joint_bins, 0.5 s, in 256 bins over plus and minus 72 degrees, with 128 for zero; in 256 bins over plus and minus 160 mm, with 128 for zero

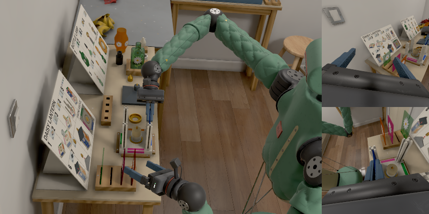R joints 102 65 -105 121 -46 43 -54, 657 -167 908, 2 81 -58, 100 -3 0, 4. L joints 29 29 2 131 -118 67 -29, 716 230 1038, 74 -67 -11, -64 -63 -43, 110. Torso joints 488. Camera 800 1238 2115, -10 -77 -63, -99 6 9

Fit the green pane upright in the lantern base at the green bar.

128 128 128 128 128 128 128 41 128 128 128 128 128 128 128 255 128
